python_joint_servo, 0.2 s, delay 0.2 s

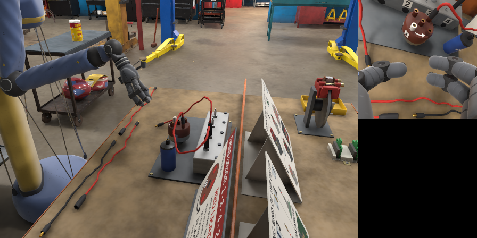R joints -13 10 35 119 16 -79 73, 488 -745 173, 33 -53 -78, -52 -79 32, 32, tips 0 -28 159, 15 26 161, -15 26 161. Torso joints 945. Base. Camera 171 -1796 686, 35 80 -48, 91 -41 -1
arm.servo_j([-0.222, 0.180, 0.603, 2.070, 0.272, -1.370, 1.276])
arm.gripper.move(0.032)
arm.move_thumb(0.000, -0.028, 0.159)
arm.move_index(0.015, 0.026, 0.161)
arm.move_middle(-0.015, 0.026, 0.161)
torso.move(0.945)
base.move(0.000, 0.000, 0.000)

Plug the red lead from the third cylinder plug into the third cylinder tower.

arm.servo_j([-0.003, 0.119, 0.656, 1.925, 0.271, -1.666, 1.082])
arm.move_index(0.015, 0.026, 0.160)
arm.move_middle(-0.015, 0.027, 0.161)
